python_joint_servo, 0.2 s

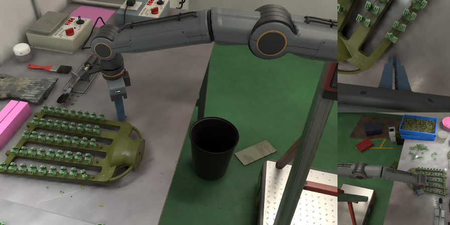R joints 84 77 28 0 77 155, 148 -821 26, 0 3 -100, -85 -52 -2, 6. Torso joints 582. Camera 845 -473 770, -70 -19 -69, -26 97 0
arm.servo_j([1.461, 1.344, 0.484, 0.001, 1.347, 2.699])
arm.gripper.move(0.006)
torso.move(0.582)

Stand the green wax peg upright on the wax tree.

arm.servo_j([1.506, 1.303, 0.502, 0.144, 1.420, 2.524])
arm.gripper.move(0.007)
